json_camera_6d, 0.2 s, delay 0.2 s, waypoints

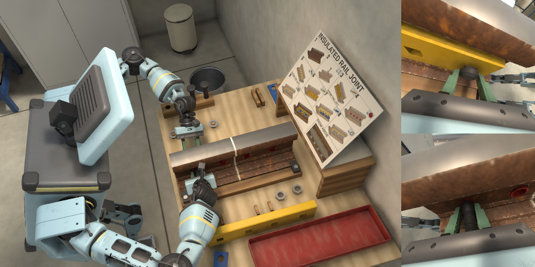R -12 163 1413, -12 -27 96, 97 -25 5, 30. L -34 86 1467, 14 98 11, -97 16 -19, 42. Base. Camera 1316, -12 -60 -79
{"right": {"position": [-0.012, 0.163, 1.413], "rotation": [-0.230, -0.929, -0.291, 0.966, -0.254, 0.047], "gripper": 0.030}, "left": {"position": [-0.034, 0.086, 1.467], "rotation": [0.205, 0.084, -0.975, -0.969, 0.161, -0.189], "gripper": 0.042}, "base": [0.000, 0.000, 0.000]}

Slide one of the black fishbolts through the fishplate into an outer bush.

{"right": {"position": [-0.012, 0.162, 1.413], "rotation": [-0.225, -0.929, -0.294, 0.968, -0.246, 0.038], "gripper": 0.030}, "left": {"position": [-0.034, 0.088, 1.467], "rotation": [0.127, 0.094, -0.987, -0.967, 0.233, -0.102], "gripper": 0.027}, "base": [0.000, 0.000, 0.001]}
